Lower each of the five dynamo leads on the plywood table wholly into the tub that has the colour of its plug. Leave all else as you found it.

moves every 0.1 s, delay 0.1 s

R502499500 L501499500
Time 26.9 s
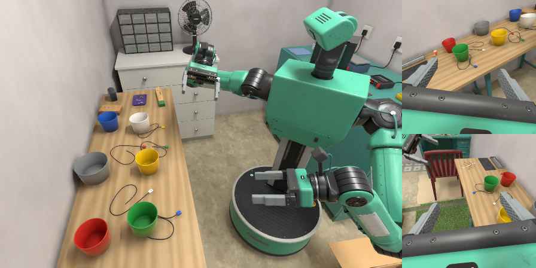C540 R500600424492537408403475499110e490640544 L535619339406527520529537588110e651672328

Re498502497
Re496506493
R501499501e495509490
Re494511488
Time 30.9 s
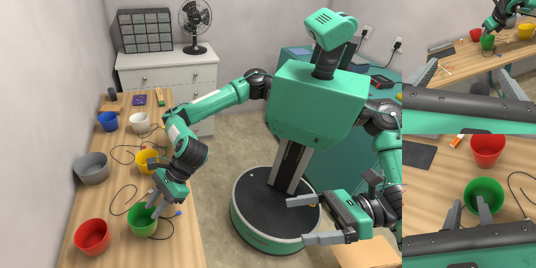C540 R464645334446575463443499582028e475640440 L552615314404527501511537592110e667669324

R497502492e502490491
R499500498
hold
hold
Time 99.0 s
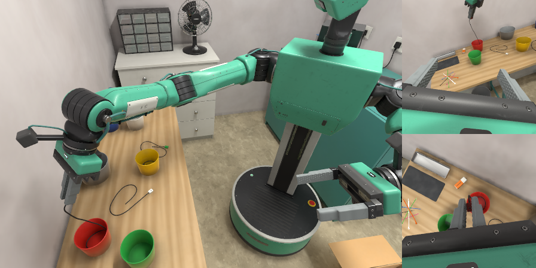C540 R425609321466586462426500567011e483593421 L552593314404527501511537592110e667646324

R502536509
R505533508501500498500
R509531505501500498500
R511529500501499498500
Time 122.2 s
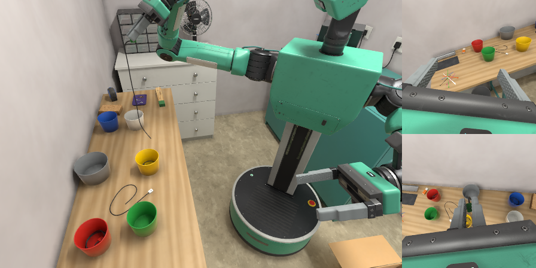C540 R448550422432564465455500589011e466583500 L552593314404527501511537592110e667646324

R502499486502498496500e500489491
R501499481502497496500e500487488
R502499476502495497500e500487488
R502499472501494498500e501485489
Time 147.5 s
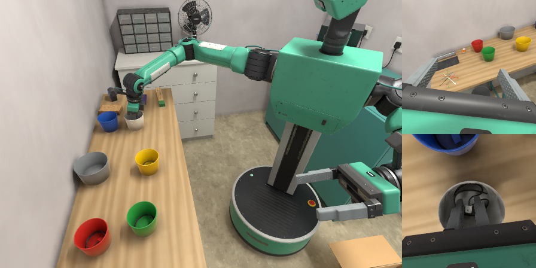C540 R418665469482598499493500600019e485600542 L552593315404527501511537592110e667646324

hold
hold
R502499501
hold
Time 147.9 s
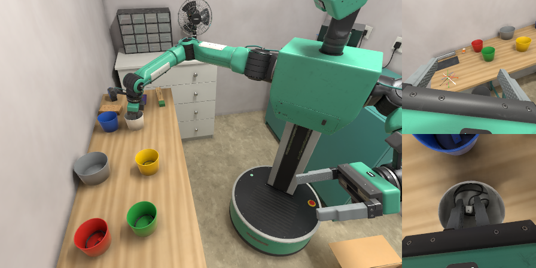C540 R418665469482598499493500600019e485600542 L552593314404527501511537592110e667646324

hold
hold
R502493501
R503486501500500501500
R504474500499500502500
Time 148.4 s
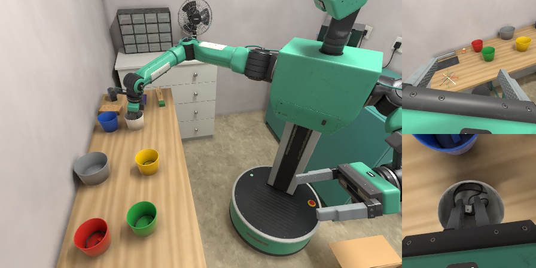C540 R418664469482598499493500600019e486600542 L552593314404527501512537592110e667646324

R506464500499500503525
R509456500500499505500
R513453501500499507500e507508507
R521454501499498510500
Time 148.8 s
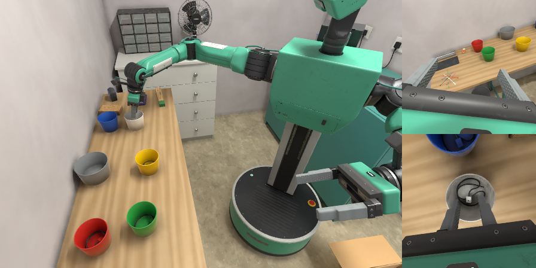C540 R420653469479598498493501600033e488601545 L552593315404527501512537592110e667646324

R528458501498496513500
R533464502497495514500
R536467502497494515500
R537469502497494516500
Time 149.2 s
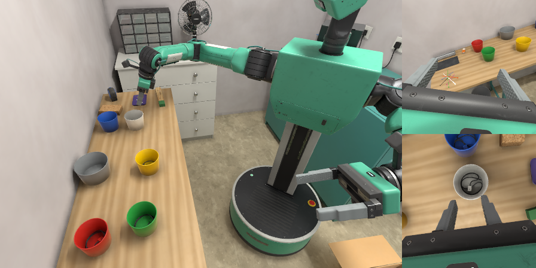C540 R431633470461592494487501599044e496606552 L552593315404527501512537592110e667646324

R536470502498494515500e521516515
R533472502498494514500e519516512
R529475502498495512500e516512510
R521482501498497509500e510508505
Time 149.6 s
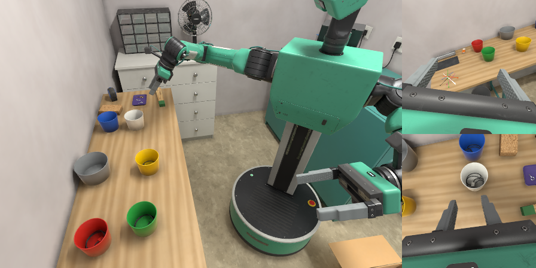C540 R446620471442580487479501598044e505613559 L552593314404527501512537592110e667646324

R514489501499498505500
R507494500500499502500
hold
hold
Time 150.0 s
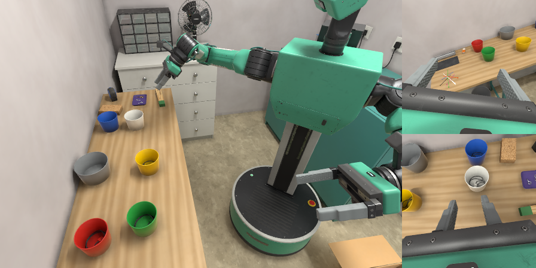C540 R452615471435574483475500597044e509615561 L552593314404527501512537592110e667646324

hold
hold
hold
hold
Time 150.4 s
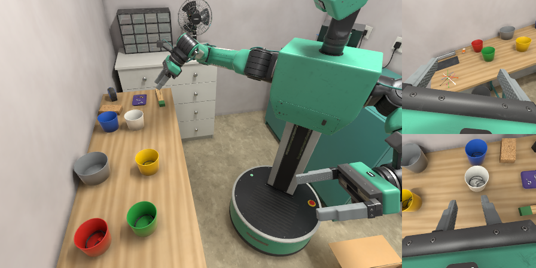C540 R452615471435575484475500597044e509615561 L552593315404527501512537592110e667646324

hold
hold
hold
hold
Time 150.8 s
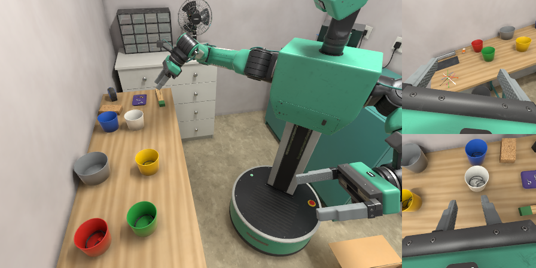C540 R452615471435575484475500597044e509615561 L552593315404527501512537592110e667646324

done
